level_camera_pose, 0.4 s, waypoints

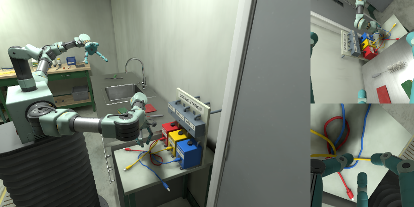R -80 598 771, 7 95 -31, -90 -7 -43, 33, tips 0 -25 146, 21 12 146, -21 12 147. L -403 189 1200, 57 38 -73, -81 43 -40, 142, tips 0 82 147, 71 -41 147, -71 -41 147. Base. Camera 1580, -1 42 91, 100 2 0
R480650443507595469410493457033t500500500i500500500m500500500 L399547550557538427419543460142t500500500i500500500m500500500 B500500500

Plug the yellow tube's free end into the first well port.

R473650439489596473401492512032
